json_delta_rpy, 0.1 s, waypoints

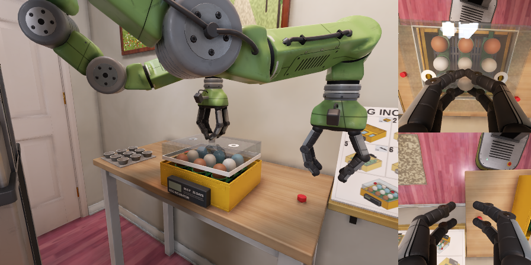R 438 -315 151, 0 0 -100, -21 98 0, 31, tips 18 -24 147, 18 23 147, -18 24 147, -18 -24 147. L 410 17 173, 0 0 -100, -22 98 0, 0, tips 20 6 144, 18 -5 145, -18 -7 145, -18 12 146. Base. Camera -36 -443 320, 63 75 -21, 76 -65 0

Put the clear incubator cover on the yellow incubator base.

{"right": {"position": {"x": -0.2, "y": -0.1, "z": 0.1}, "rotation": {"roll": 0.0, "pitch": -0.2, "yaw": -0.1}, "grip": 0.24, "thumb": {"thumb_x": 0.0, "thumb_y": 0.5, "thumb_z": -0.2}, "index": {"index_x": 0.0, "index_y": -1.0, "index_z": -0.1}, "middle": {"middle_x": 0.0, "middle_y": -0.5, "middle_z": 0.3}, "ring": {"ring_x": 0.0, "ring_y": 0.6, "ring_z": 0.2}}, "left": {"position": {"x": -0.3, "y": -0.3, "z": -10.8}, "rotation": {"roll": 0.1, "pitch": -0.2, "yaw": 0.4}, "thumb": {"thumb_x": -1.2, "thumb_y": -12.9, "thumb_z": -6.5}, "index": {"index_x": 0.0, "index_y": 24.4, "index_z": -14.1}, "middle": {"middle_x": 0.0, "middle_y": 23.0, "middle_z": -12.6}, "ring": {"ring_x": 0.0, "ring_y": -27.3, "ring_z": -14.3}}, "base": {"forward": 0.5, "left": 0.2, "turn_left": 0.0}}
